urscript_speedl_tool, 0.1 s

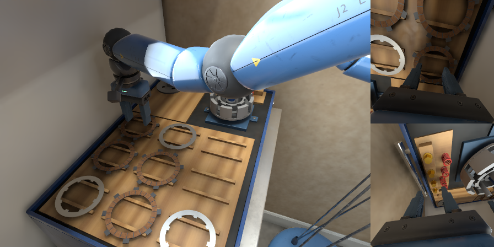R 176 389 746, -46 87 19, -38 0 -92, 46. L -167 427 553, 1 100 0, -92 1 39, 52. Base. Camera 476, -4 64 77, 100 6 0

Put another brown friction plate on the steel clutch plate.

speedl(in_tool([0.000, 0.000, 0.000, 0.00, 0.00, 0.00]), a=5) # right
rq_move(131) # right
speedl(in_tool([0.006, 0.011, 0.009, 0.00, 0.00, 0.00]), a=5) # left
rq_move(114) # left
set_base([0.000, 0.000, 0.00])
